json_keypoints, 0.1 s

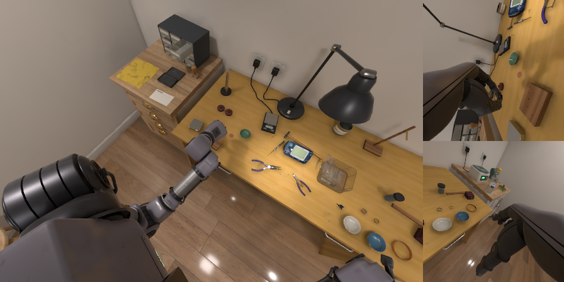R 469 -382 960, 14 -3 -99, 55 -83 10, 96, tips 15 -12 123, 26 105 124, 5 106 125, -16 106 122, -40 102 103. L 448 330 869, 24 55 -80, -97 21 -15, 7, tips 15 -30 125, 22 -60 126, 5 -44 66, -12 -42 58, -28 -39 53. Base. Camera 198 48 1547, 27 34 -90, 78 -63 0
{"right": {"points": [452.6, -379.0, 1078.3, 437.2, -334.0, 953.8, 501.2, -430.0, 965.2], "thumb": [15.0, -12.0, 123.1], "index": [25.9, 105.4, 124.4], "middle": [5.0, 106.3, 125.3], "ring": [-16.1, 106.2, 121.7], "little": [-39.7, 102.0, 103.2]}, "left": {"points": [419.2, 263.1, 964.6, 434.8, 332.4, 867.0, 460.9, 326.9, 870.9], "thumb": [14.9, -30.3, 124.7], "index": [21.6, -60.2, 125.8], "middle": [5.0, -44.2, 66.1], "ring": [-11.6, -42.0, 58.5], "little": [-27.5, -39.4, 53.3]}, "base": [0.0, 0.0, 0.000]}

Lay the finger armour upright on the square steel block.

{"right": {"points": [452.8, -380.0, 1078.8, 437.5, -335.0, 954.2, 501.5, -431.1, 965.7]}, "left": {"points": [419.5, 262.0, 964.5, 438.4, 330.5, 867.4, 457.8, 326.4, 870.3], "thumb": [15.5, -36.1, 123.2], "index": [20.6, -55.1, 124.4], "middle": [5.0, -44.3, 65.9], "ring": [-11.7, -42.0, 58.6], "little": [-27.4, -39.6, 53.0]}, "base": [-7.9, 39.3, 0.003]}
